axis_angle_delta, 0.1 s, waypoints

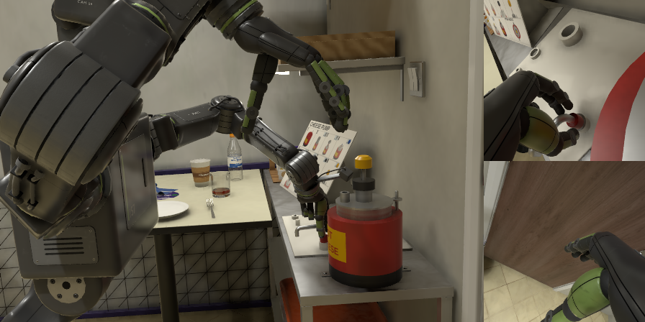R 379 -209 424, 0 0 -100, 100 0 0, 96, tips 15 -12 123, 21 106 124, 4 106 125, -13 107 122, -28 104 102. L 467 393 62, 7 -1 -100, -23 -97 -1, 26, tips 15 -26 124, 23 -68 125, 6 -67 126, -10 -40 66, -21 -39 60. Base. Camera 356 -836 501, -7 98 -19, 100 6 -6

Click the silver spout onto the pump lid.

right position: 0.0 -0.1 0.0
left position: 0.0 0.0 0.0; rotation: 0.63 -0.53 -0.57 0.7; gripper: 1.4; thumb: 0.0 -0.6 0.0; index: 0.0 0.6 0.0; middle: 0.0 0.7 0.0; ring: 0.0 0.0 0.0; little: 0.0 -0.1 0.0
base: 0.0 0.0 0.0
